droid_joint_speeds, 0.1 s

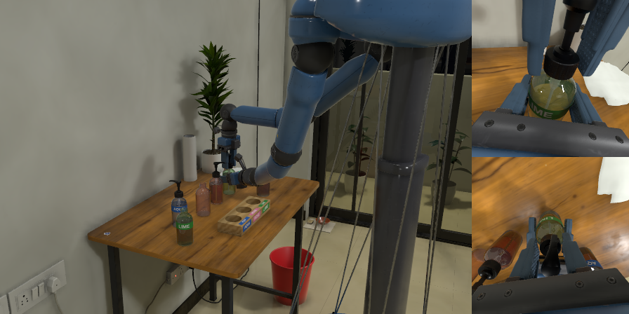R joints -17 40 52 0 -91 -164, 634 -52 881, 0 -1 -100, 2 -100 1, 39. L joints -32 20 42 -116 -21 -56, 647 -54 817, 93 -20 -29, -21 -98 0, 59. Torso joints 727. Base. Camera -628 1340 1500, 63 -72 -30, -75 -66 1

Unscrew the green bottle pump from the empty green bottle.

[0.00, 0.00, 0.00, 0.00, 0.00, 0.00, 0.52, 0.00, 0.00, 0.00, 0.00, 0.00, 0.00, 0.47, 0.000, 0.000, 0.000, 0.00]
